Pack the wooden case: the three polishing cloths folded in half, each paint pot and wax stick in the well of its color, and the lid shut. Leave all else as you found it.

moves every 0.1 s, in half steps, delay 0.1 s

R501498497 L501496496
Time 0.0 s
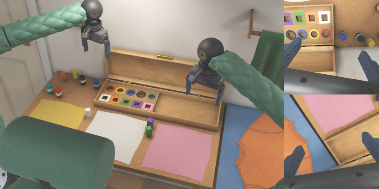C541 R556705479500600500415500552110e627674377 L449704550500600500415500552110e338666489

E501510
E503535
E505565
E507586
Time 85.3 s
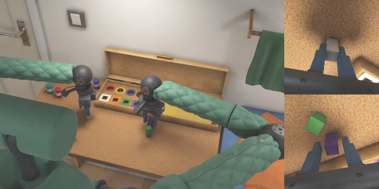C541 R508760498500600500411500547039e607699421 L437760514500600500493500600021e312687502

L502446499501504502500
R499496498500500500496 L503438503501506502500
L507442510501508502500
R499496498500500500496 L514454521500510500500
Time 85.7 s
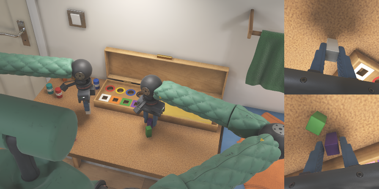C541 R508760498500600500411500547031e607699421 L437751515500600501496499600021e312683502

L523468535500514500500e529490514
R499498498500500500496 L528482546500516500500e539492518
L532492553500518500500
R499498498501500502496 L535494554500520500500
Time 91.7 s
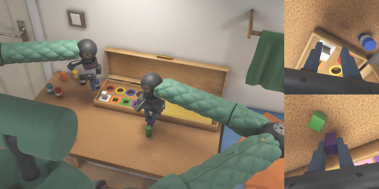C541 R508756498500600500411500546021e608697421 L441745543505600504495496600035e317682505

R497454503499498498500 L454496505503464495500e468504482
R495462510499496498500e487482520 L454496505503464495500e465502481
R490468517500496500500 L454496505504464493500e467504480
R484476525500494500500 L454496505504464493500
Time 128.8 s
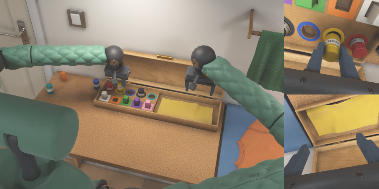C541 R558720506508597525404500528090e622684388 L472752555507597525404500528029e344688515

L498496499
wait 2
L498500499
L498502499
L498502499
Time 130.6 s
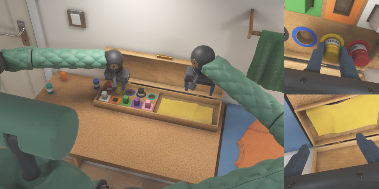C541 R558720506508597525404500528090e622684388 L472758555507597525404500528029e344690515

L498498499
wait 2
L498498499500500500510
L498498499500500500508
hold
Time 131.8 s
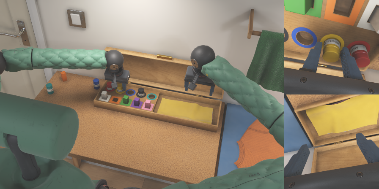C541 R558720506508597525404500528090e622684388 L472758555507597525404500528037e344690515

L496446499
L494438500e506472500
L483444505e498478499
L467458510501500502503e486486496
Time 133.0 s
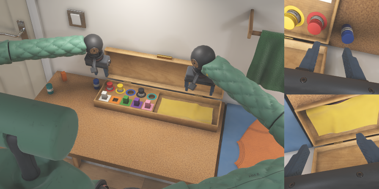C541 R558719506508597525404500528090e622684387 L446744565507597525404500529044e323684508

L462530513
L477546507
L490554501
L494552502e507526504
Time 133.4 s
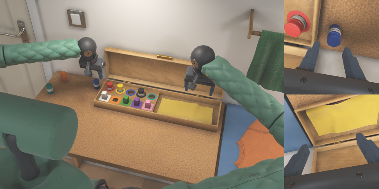C541 R558720506508597525404500528090e622684387 L441751567507597525404500528044e320687506

L498542499e512520507
L498530499e510518505
Le514510504
L498502499
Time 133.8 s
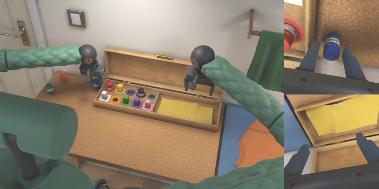C541 R558720506508597525404500528090e622684387 L441760567507597525404500528044e320691506

hold
hold
L499496498502500499496
hold
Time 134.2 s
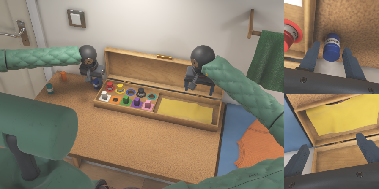C541 R558719506508597525404500528090e622684387 L441760567507597525404500528044e320691506

L498498499500500500496
hold
L498498499500500500496
hold
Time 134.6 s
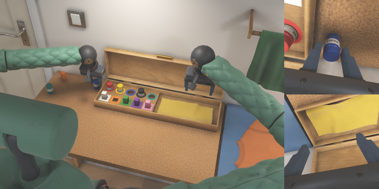C541 R558720506508597525404500528090e622684387 L441760567507597525404500528032e320691506

L499496498500500500496
hold
L498496499500500500496
hold
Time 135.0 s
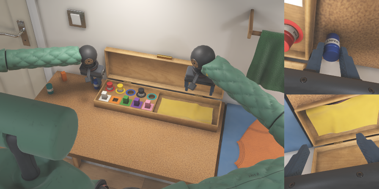C541 R558720506508597525404500528090e622684387 L441760567507597525404500528029e320691506

hold
hold
L499478498
L499458498
L501436498
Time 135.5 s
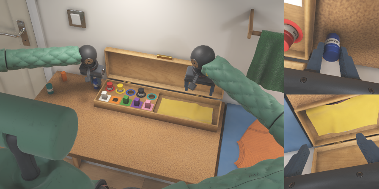C541 R558720506508597525404500528090e622684387 L441758567507597525404499528029e320690506

L503424495
L514428492499500498500e519474507
L530442487
L551464481
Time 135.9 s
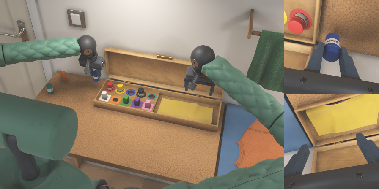C541 R558719506508597525404500528090e622684387 L442745567507597525404500528029e320685506

L566482475
L575492472e572496527
L578494469
L578494469
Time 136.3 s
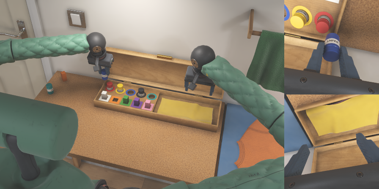C541 R558720506508597525404500528090e622685388 L455740562507597525404500528029e330682510

L578496467
L577496469e579500521
L575498470
L567506474
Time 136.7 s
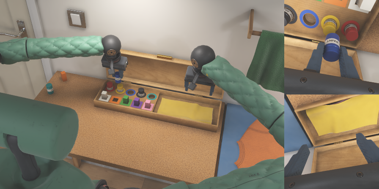C541 R558720506508597525404500528090e622685388 L472740556507597525404500528029e344681514

L556518477
L535534484
L516544491
L505544494e520528505
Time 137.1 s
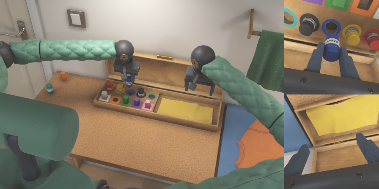C541 R558720506508597525404500528090e622684388 L484744552507597525404500528029e355683517

L501532498e518518503
Re498498507 L499516498500498500500
hold
hold
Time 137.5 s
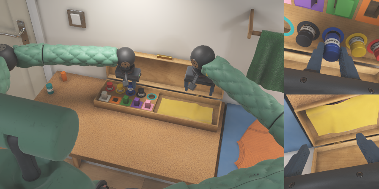C541 R558720506508597525404500528090e622684387 L485752551507597525404500528029e356686517

hold
hold
L496500499
L494502500
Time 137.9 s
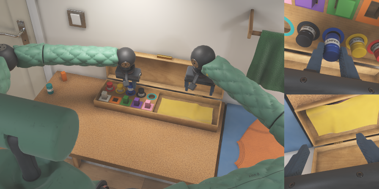C541 R558720506508597525404500528090e622684387 L485752551507597525404500528029e356686517

L496502499
L498502499
L499504498
L498506499
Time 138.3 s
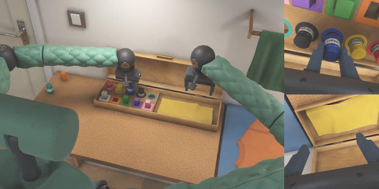C541 R558720506508597525404500528090e622684387 L485753551507597525404500528029e356687517

L498506499
L498506499
L498506499
L498508499
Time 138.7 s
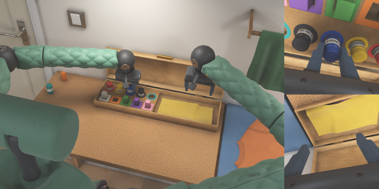C541 R558720506508597525404500528090e622684387 L485755551507597525404500528029e356688517

L498508499
L498506499
L498504499
L498504499
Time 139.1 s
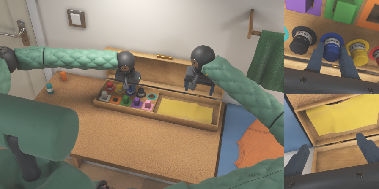C541 R558720506508597525404500528090e622684387 L485757551507597525404500528029e356689517

hold
hold
L498498499500500500510
L498498499500500500508
hold
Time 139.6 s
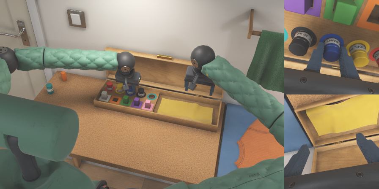C541 R558720506508597525404500528090e622684387 L484758551507597525404500528039e356690517

hold
hold
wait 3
L499478498
L498460499
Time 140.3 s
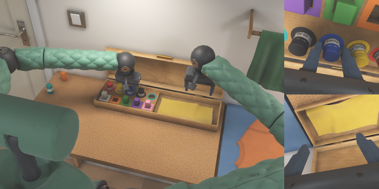C541 R558720506508597525404500528090e622684387 L484758551507597525404500528037e356690517

L493442498
L485436498e498472499
L469444501
L451464502
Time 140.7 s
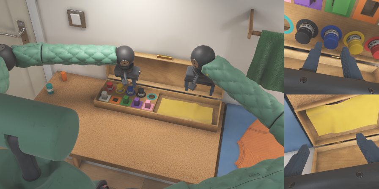C541 R558720506508597525404500528090e622683387 L483748551507597525404500528037e355685517

L432484503
L424490503
L420496503e435506484
L420496505500500500503e434504482
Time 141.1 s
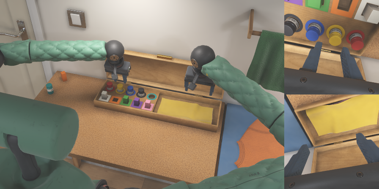C541 R558720506508597525404500528090e622683388 L471743552507597525404500528037e343683514

L418496505e438504481
L418498503e438506479
L420500503
L420498503
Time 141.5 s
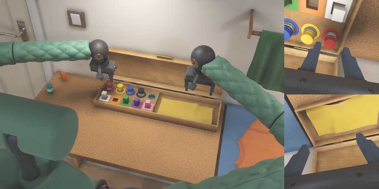C541 R558720506508597525404500528090e622683387 L454743553507597525404500528040e327683509

L418498503500500500500
L418498503e444506473
L418496505e441502469
L420496505
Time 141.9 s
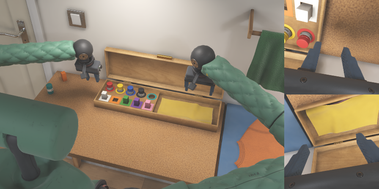C541 R558720506508597525404500528090e622683387 L438744554507596525404500528040e313684502

L418498503
L420498503500500500503
L418498503
L418498503e450502463
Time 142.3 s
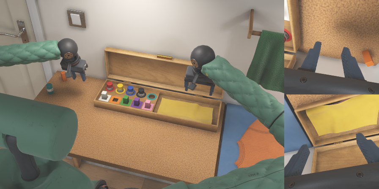C541 R558719506508597525404500528090e622683387 L419743555508596525404500528043e296685492

L418496503
L418496505
L420496505
L420498505
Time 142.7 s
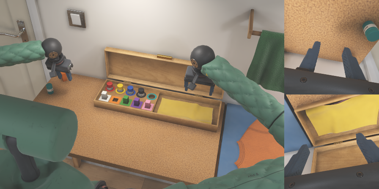C541 R558719506508597525404500528090e622684387 L404743556508596525404500528043e287686485

L424502503e465504466
L428508502
L446524501
L466544499
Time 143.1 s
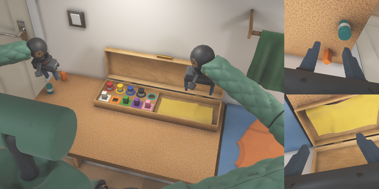C541 R558719506508597525404500528090e622683387 L388744557508596525404500528043e277687475

L484554501
L493554498
L498546499
L499532498
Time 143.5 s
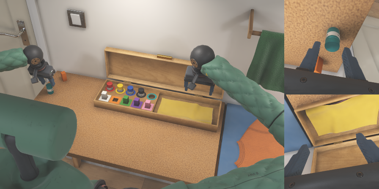C541 R558720506508597525404501528090e622683387 L383755558508597525404500528043e275691473

L501516498
hold
hold
L499496498
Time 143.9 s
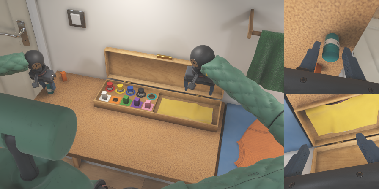C541 R558719506508597525404500528090e622683387 L383760558508596525404500528043e275692473

hold
hold
L501496498
L503496497
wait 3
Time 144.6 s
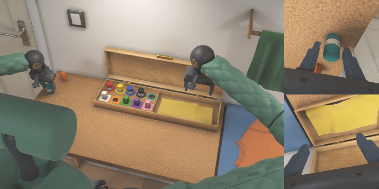C541 R558719506508597525404500528090e622683387 L384760558508596525404500528043e275692473

L499496498500500500496
hold
hold
L501496498500500500496
hold
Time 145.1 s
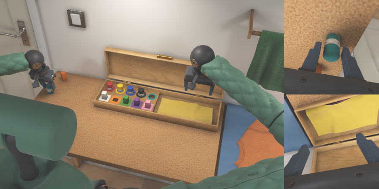C541 R558719506508597525404501528090e622683387 L384760558508597525404500528035e275692473

L499496498500500500496
hold
L499496498500500500496
hold
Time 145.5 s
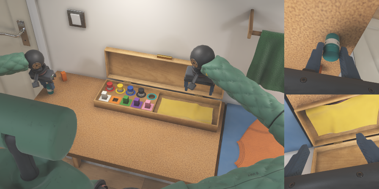C541 R558719506508597525404500528090e622683387 L383759557508597525404500528029e275692473

L502498499500500500496
hold
hold
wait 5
Re497506511 L501478496e507490508
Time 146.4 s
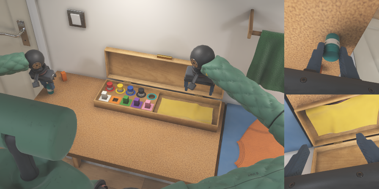C541 R558719506508597525404500528090e622683387 L384760558508597525404500528029e275692473

L501456498e506484507
L503430497e506480507
L509422495e509480510
L524424495501500502500
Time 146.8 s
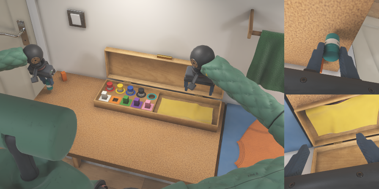C541 R558720506508597525404501528090e622684388 L384750557508597525404500528029e275689473

L542444494
L562466492
L578482490
L588494489
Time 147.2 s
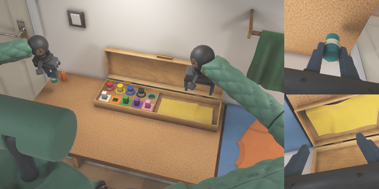C541 R558719506508597525404501528090e622684388 L394740556507597525404500528029e279686478

L590496488e565492558
L592494486e569488557
L590494486
L590498486
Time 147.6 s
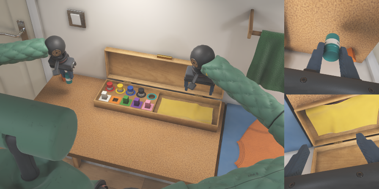C541 R558720506508597525404500528090e622685388 L415740554507597525404499528029e295683491

L590496488
L588496489e577500550
L590496488e579496548
L590496488e584494546
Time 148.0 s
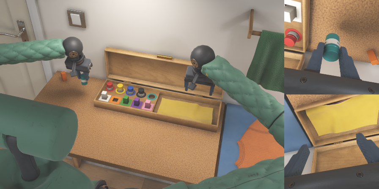C541 R558719506508597525404500528090e622684388 L432740552507597525404500528029e305683498

L588498489e583498542
L590494488
L586494487
L588496487
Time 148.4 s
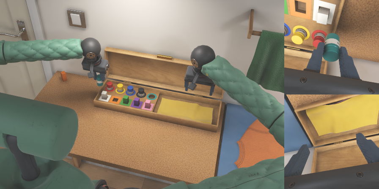C541 R558720506508597525404500528090e622684387 L451740550507597525404499528029e322681507

L588496489e591502532
L586496489e589500528
L586496487e588500524
L588496487e594502523
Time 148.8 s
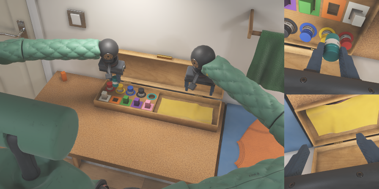C541 R558720506508597525404500528090e622684387 L470740548507597525404499528029e339680513

L588496489
L590494488
L586496489
L586496487e595506510
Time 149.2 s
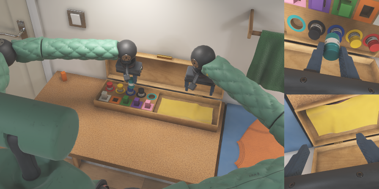C541 R558720506508597525404500528090e622684388 L489739546507597525404499528029e357680517

L584500488e592508507
L576506488e587512504
L566520491e578522502
L544536493e554526501
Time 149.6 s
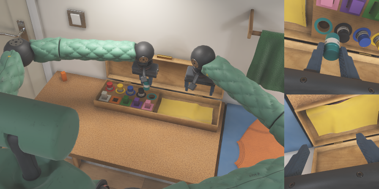C541 R558720506508597525404500528090e622684388 L506741544506597525404499528029e374680518

L524546495
L508546498
L501534498
L499520498
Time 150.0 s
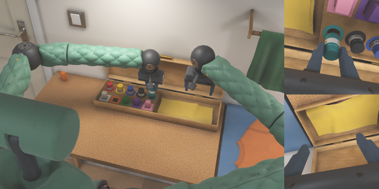C541 R558720506508597525404500528090e622684388 L511751543507597525404500528029e381686518

hold
L498496499
hold
hold
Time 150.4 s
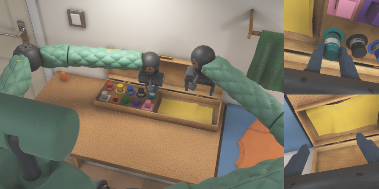C541 R558720506508597525404500528090e622684388 L511752543507597525404500528029e381686518

hold
L496496499
hold
hold
hold
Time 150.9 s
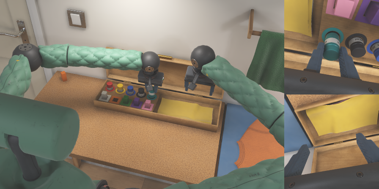C541 R558720506508597525404500528090e622684388 L511752544507597525404500528029e381686518

hold
L497498497
hold
L498500499
L498500499
L498502499
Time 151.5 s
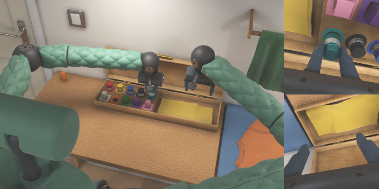C541 R558720506508597525404500528090e622684388 L511752543507597525404500528029e381687518

L498504499
L498506499
L498508499
L498508499
